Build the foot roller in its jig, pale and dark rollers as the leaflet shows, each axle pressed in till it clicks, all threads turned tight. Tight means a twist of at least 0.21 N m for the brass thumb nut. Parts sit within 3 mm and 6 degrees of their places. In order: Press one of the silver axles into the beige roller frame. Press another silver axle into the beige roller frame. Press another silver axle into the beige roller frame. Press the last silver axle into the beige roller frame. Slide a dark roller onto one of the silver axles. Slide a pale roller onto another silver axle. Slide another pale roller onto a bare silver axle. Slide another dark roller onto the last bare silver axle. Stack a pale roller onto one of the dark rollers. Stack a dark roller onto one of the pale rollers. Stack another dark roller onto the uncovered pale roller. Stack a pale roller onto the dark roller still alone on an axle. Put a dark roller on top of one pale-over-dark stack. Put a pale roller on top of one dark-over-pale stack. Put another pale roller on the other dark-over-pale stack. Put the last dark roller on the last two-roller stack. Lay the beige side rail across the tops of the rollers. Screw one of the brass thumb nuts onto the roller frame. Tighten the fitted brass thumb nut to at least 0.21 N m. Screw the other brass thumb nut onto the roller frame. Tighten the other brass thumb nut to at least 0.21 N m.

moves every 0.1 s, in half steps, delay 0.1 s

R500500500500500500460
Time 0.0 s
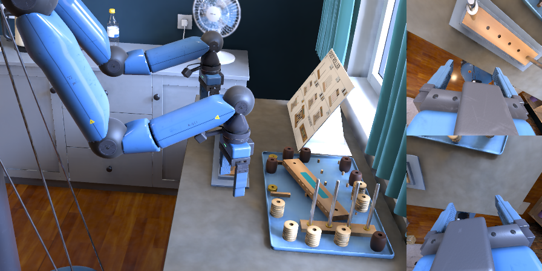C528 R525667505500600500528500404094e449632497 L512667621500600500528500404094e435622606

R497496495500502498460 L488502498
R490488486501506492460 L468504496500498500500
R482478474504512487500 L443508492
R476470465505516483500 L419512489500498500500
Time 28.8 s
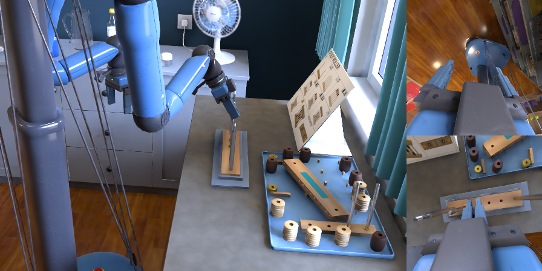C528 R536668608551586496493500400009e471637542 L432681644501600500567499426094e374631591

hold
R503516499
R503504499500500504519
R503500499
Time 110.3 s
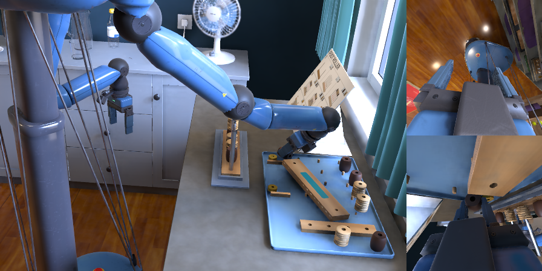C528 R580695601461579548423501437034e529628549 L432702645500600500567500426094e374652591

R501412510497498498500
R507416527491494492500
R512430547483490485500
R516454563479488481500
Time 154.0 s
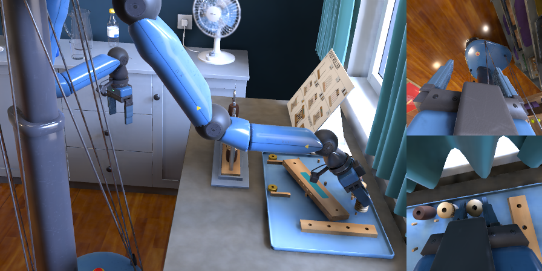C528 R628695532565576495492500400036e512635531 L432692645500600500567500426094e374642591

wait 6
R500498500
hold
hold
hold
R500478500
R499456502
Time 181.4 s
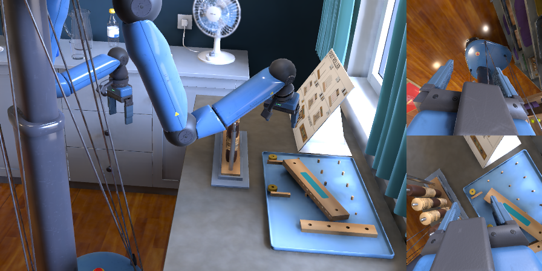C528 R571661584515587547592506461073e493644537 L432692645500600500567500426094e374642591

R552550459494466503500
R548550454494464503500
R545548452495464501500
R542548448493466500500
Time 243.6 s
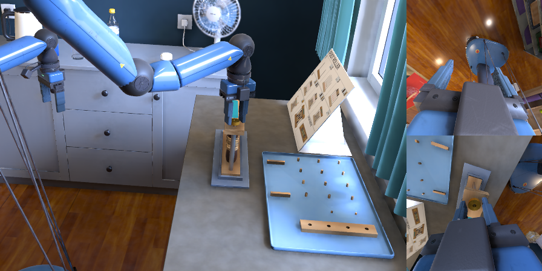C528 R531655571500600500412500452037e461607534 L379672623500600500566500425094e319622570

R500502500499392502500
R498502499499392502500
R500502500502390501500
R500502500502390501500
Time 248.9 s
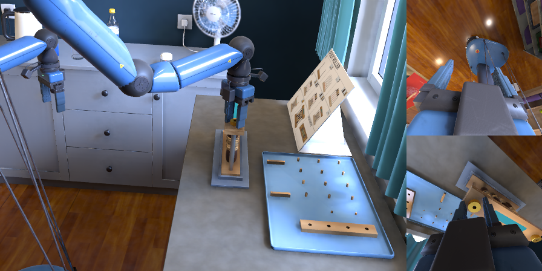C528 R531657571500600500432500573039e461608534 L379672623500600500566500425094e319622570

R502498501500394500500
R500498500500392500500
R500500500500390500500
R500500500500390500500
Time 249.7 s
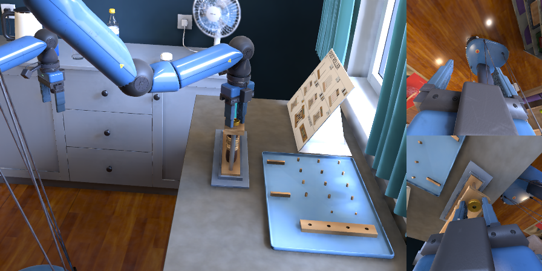C528 R531657571500600500431500428037e461607534 L379672623500600500566500425094e319622570

R498500499499390502500
R498500499499390502500
R500500500500392500500
R500498500502392501500
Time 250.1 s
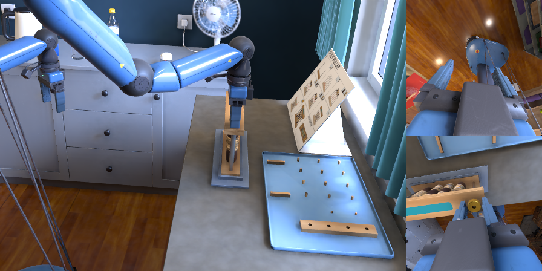C528 R531657571500600499507500400037e461607534 L379672623500600500566500425094e319622570

R500498500502392501500
R500500500500390500500
R500500500500390500500
R500500500500392500500
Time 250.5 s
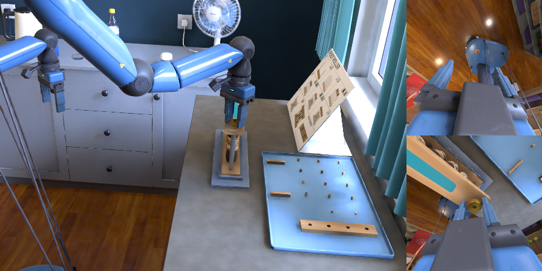C528 R531657571499600500579500438037e461607534 L379672623500600500566500425094e319622570

R500498500500392500500
R500498500500392500500
R500498500500392500500
R500500500500390500500
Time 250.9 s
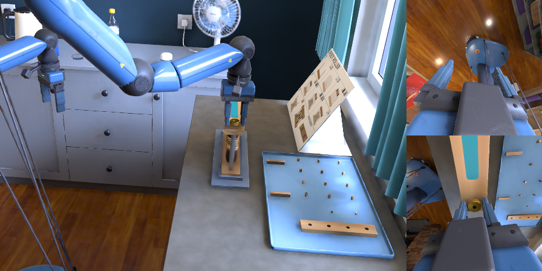C528 R531657571499600500599501516037e461607534 L379672623500600500566500425094e319622570

R500500500500392500500
R500500500502392501500
R500500500502390501500
R498500499500392500500
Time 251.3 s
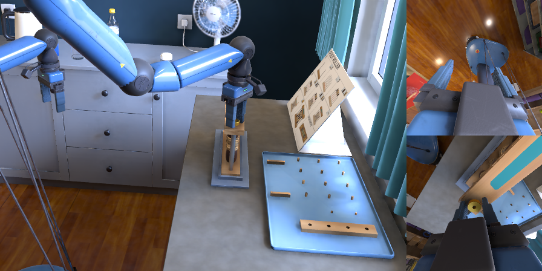C528 R531657571499600500554501584037e461607534 L379672623500600500566500425094e319622570

R498498499500392500500
R500498500500398500484
R500500500501438498500
hold
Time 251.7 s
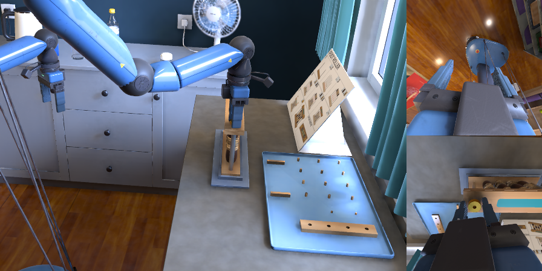C528 R531657571500600499482500598037e461607534 L379672623500600500566500425094e319622570

R500500500500498500500
hold
hold
R500498500500500500500
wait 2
R500498500500546500500
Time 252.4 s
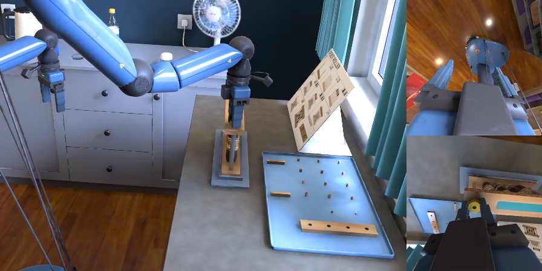C528 R531657571500600500478500598028e461607534 L379672623500600500566500425094e319622570

R500500500500592500500
R500500500500608500500
R500500500500608500500
R500500500500608500500
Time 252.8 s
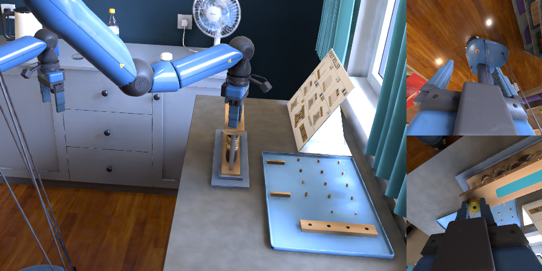C528 R531657571500600500542500591028e461607534 L379672623500600500566500425094e319622570

R500500500500608500500
R500500500500610500500
R500500500500610500500
R498500499500608500500
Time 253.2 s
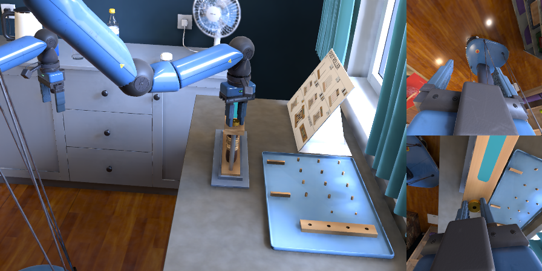C528 R531657571500600500595500530028e461607534 L379672623500600500566500425094e319622570

R498500499500608500500
R498500499500610500500
R498500499500610500500
R498500499499610502500
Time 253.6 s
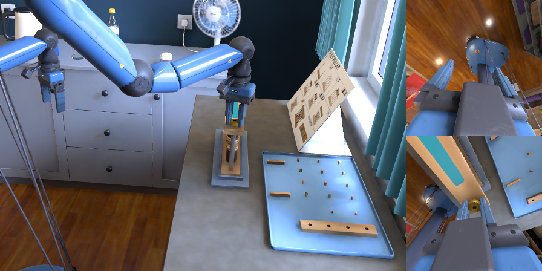C528 R531657571500600500586500450028e461608534 L379672623500600500566500425094e319622570

R498500499499610502500
R498500499500610500500
R498500499500608500500
R498500499500608500500
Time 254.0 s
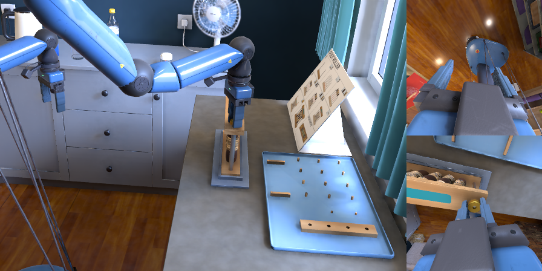C528 R531657571500600500521500402028e461607534 L379672623500600500566500425094e319622570

R498500499500610500500
R498500499499610502500
R497500501499608502500
R497500501500608500500
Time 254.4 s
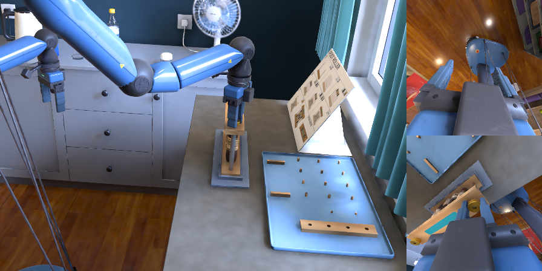C528 R531657571500600500442500419028e461607534 L379672623500600500566500425094e319622570

R497500501500608500500
R500500500500608500500
R500500500500610500500
R499500502500610500500
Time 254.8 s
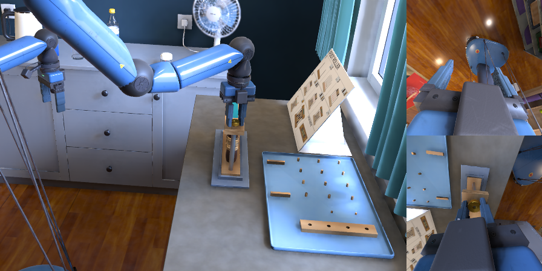C528 R531657571500600500401500488028e461607534 L379672623500600500566500425094e319622570

R499500502500610500500
R500500500500608500500
R500500500499602502510
R500500500499562502509
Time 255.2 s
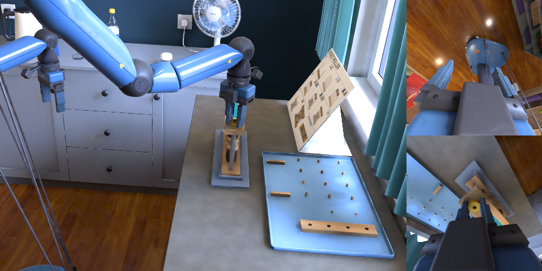C528 R531657571500600500424500565028e461608534 L379672623500600500566500425094e319622570

R500500500500514500500
R500500500500456500500
R500498500500412500500
R500498500500394500500
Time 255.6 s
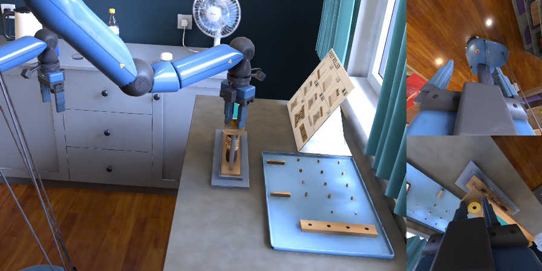C528 R531657571499600500420500560037e461607534 L379672623500600500566500425094e319622570

R500500500500390500500
R500500500500390500500
R500498500502392501500
R500498500502390501500
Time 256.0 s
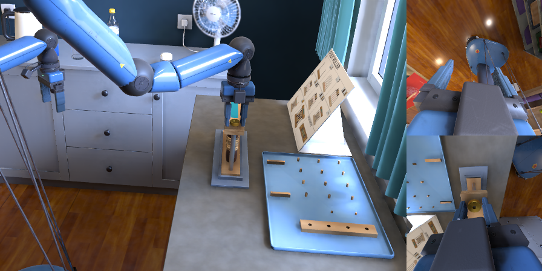C528 R531657571500600499402500481037e461607534 L379672623500600500566500425094e319622570

R500500500500390500500
R500500500500390500500
R498500499500392500500
R500498500500392500500
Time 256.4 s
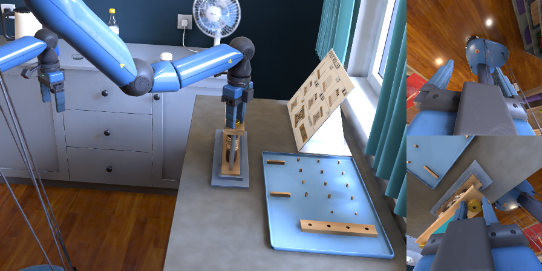C528 R531657571500600500448500414037e461607534 L379672623500600500566500425094e319622570

R500500500500390500500
R500500500502390501500
R498500499502390501500
R500498500500392500500
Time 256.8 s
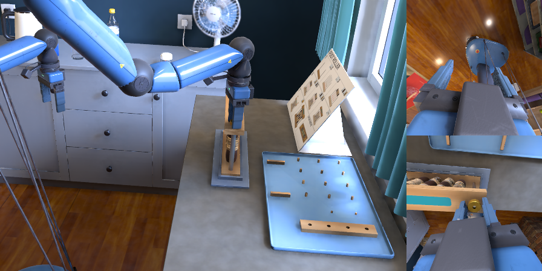C528 R531657571500600500529500404037e461607534 L379672623500600500566500425094e319622570

R500500500500390500500
R500500500500390500500
R500498500500390500500
R500498500500390500500
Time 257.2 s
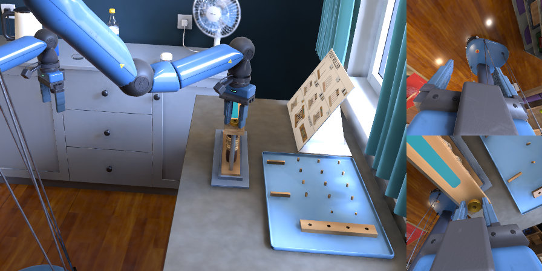C528 R531657571499600500590500457037e461607534 L379672623500600500566500425094e319622570

R500500500500392500500
R500500500500392500500
R500498500500390500500
R498500499500390500500
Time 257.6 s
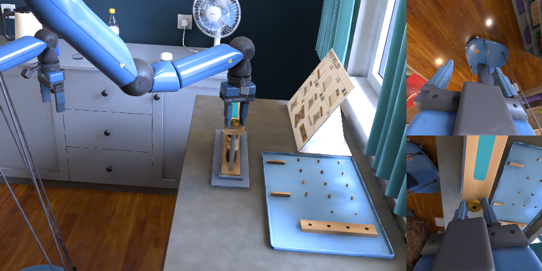C528 R531657571499600500593501538037e461607534 L379672623500600500566500425094e319622570

R498500499500390500500
R500500500500390500500
R500498500502398501484
R500498500502438501500
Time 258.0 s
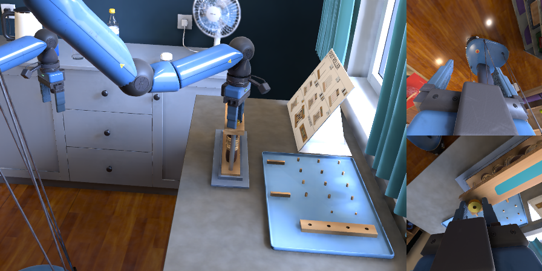C528 R531657571500600499534501594037e461607534 L379672623500600500566500425094e319622570

R500500500500480500500
hold
R500500500500500500500
hold
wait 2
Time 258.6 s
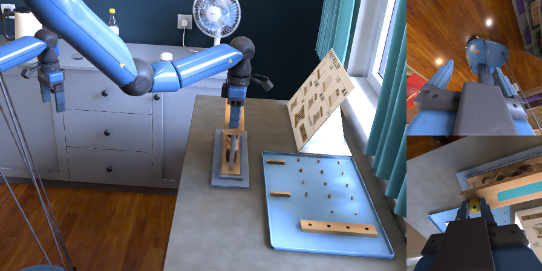C528 R531657571499600500517500599028e461607534 L379672623500600500566500425094e319622570

hold
R500500500500546500500
R500500500500594500500
R500500500500608500500
R500500500498608499500
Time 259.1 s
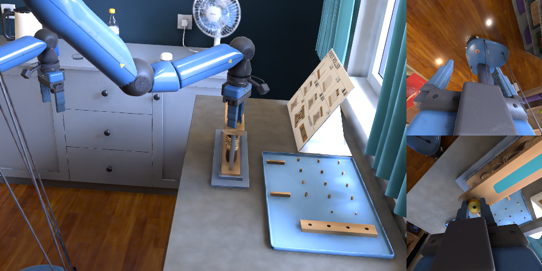C528 R531657571499600500558500581028e461607534 L379672623500600500566500425094e319622570

R500500500498610499500
R500500500500610500500
R500500500500610500500
R500500500500608500500
